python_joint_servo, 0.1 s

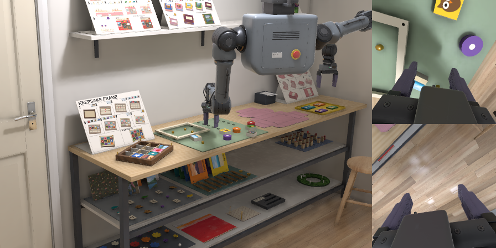R joints -36 106 16 102 -66 9 111, 388 -533 304, 0 0 -100, 0 -100 0, 94. L joints 7 -1 -12 88 0 -95 -48, 463 156 90, 0 0 -100, -86 -51 0, 66. Torso joints 669. Base. Camera -2161 1072 908, 92 -27 -28, -28 -96 1
right.servo_j([-0.628, 1.857, 0.271, 1.776, -1.157, 0.150, 1.936])
right.gripper.move(0.094)
left.servo_j([0.114, -0.025, -0.208, 1.543, 0.008, -1.660, -0.832])
left.gripper.move(0.066)
torso.move(0.669)
base.move(0.000, 0.000, 0.000)

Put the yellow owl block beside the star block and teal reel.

right.servo_j([-0.627, 1.856, 0.270, 1.776, -1.158, 0.150, 1.935])
left.servo_j([0.234, -0.075, -0.301, 1.385, 0.014, -1.630, -0.781])
